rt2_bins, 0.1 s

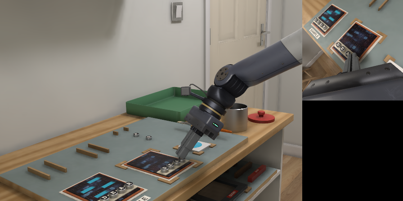R 418 -45 49, 54 30 -78, 49 -87 0, 2. Camera 297 832 414, 21 -95 -25, -98 -21 -4

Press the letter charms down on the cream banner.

0 128 128 131 128 128 128 241
